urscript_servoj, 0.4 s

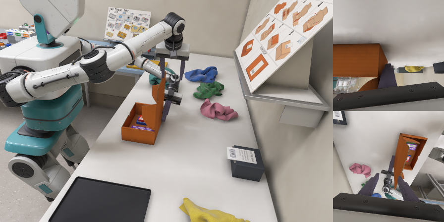R joints 110 3 -81 42 -67 93 -39, 571 42 306, 4 41 -91, -100 10 0, 68. L joints 76 33 -93 53 -27 73 -91, 548 76 52, -15 -88 -45, 98 -10 -14, 0. Torso joints 315. Base. Camera 568 -882 695, -1 85 -53, 100 6 8
servoj([1.9224, 0.0467, -1.4103, 0.7341, -1.1763, 1.6190, -0.6754]) # right
rq_move(119) # right
servoj([1.3197, 0.5687, -1.6261, 0.9318, -0.4663, 1.2692, -1.5796]) # left
rq_move(255) # left
set_torso([0.315])
set_base([0.000, 0.000, 0.0000])

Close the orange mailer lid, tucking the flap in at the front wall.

servoj([1.9019, 0.1710, -1.4070, 1.0589, -1.1771, 1.5476, -0.4908]) # right
servoj([1.3194, 0.5658, -1.6258, 0.9252, -0.4653, 1.2737, -1.5804]) # left
